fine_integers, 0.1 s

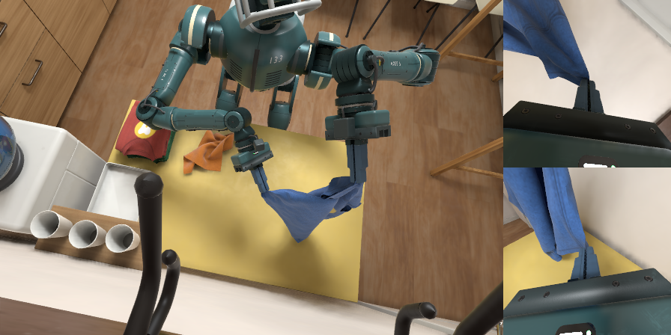R 518 106 1012, 71 53 -47, 69 -65 30, 2. L 535 268 1293, 85 30 -43, 20 57 79, 2. Base. Camera 741 70 1796, -33 -1 -94, -21 98 6
51817,10621,101226,-22587,-12279,-15270,200,53499,26825,129302,7673,19948,8784,203,0,0,0

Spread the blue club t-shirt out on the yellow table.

52523,8848,103557,-23027,-13462,-15464,361,53791,28273,129410,8457,19581,8319,183,-16,-25,0
